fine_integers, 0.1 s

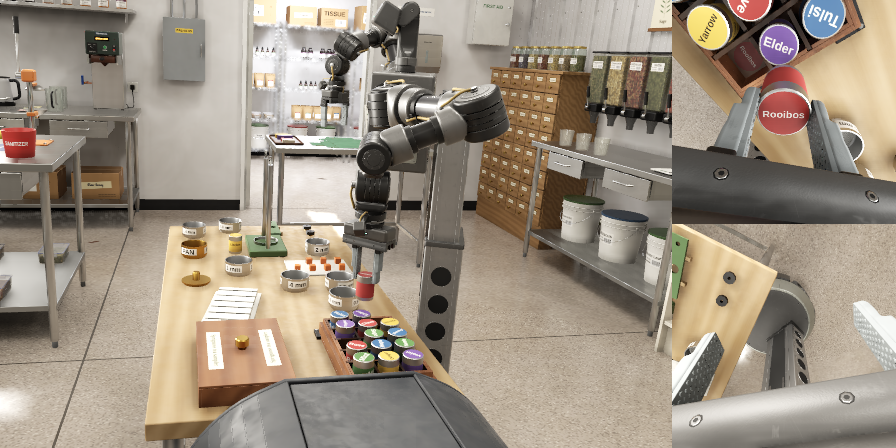R 318 -380 383, 0 0 -100, -48 -88 0, 110. L 65 577 146, 0 0 -100, 92 -39 0, 40. Base. Camera -62 1897 625, 15 -95 -26, -98 -17 6
31784,-38036,38350,-30435,7773,33,11000,6468,57689,14567,26124,17402,11,4028,0,0,0

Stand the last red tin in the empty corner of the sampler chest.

31863,-38075,38323,-30436,7773,35,11000,2624,58731,13658,26148,17411,-5,3423,0,0,2
